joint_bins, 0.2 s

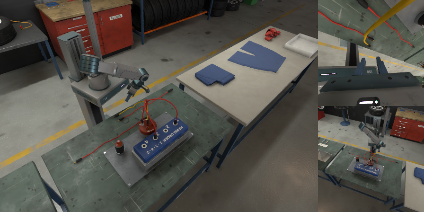R joints 47 54 76 132 125 -84 -134, 339 -2 202, -36 -34 -87, 41 -89 18, 32. Torso joints 570. Base. Camera 1025 -706 1117, -36 60 -71, 84 55 4

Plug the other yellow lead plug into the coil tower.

141 137 127 132 113 129 95 74 128 128 128 128
